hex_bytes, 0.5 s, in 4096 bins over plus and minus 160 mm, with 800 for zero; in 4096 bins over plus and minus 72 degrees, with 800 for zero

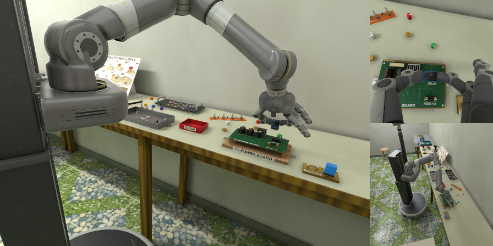R 368 265 742, 37 80 47, 86 -11 -49, 22, tips 0 -25 158, 30 105 172, 0 20 159, -30 104 172. Camera 1171, 2 36 93, 100 -5 0

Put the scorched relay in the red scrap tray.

8762957238328147C4F468008008008007C48288008008008007D7819
